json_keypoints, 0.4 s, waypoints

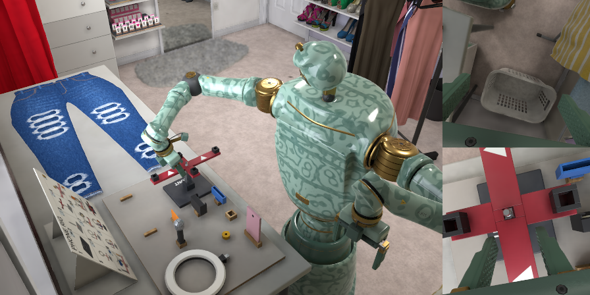R 396 -403 141, -35 4 -93, 10 100 0, 48. L 334 308 286, 0 0 -100, 0 100 0, 110. Base. Camera 1017 596 1144, -51 -61 -61, -76 65 -2
{"right": {"points": [438.9, -407.5, 252.6, 393.0, -436.8, 140.4, 399.8, -368.7, 140.7]}, "left": {"points": [334.3, 308.0, 405.8, 333.8, 372.8, 285.7, 334.1, 242.8, 285.9]}, "base": [0.0, 0.0, 0.000]}

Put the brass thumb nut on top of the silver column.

{"right": {"points": [436.3, -396.8, 299.3, 393.1, -427.6, 186.4, 398.1, -359.4, 186.6]}}
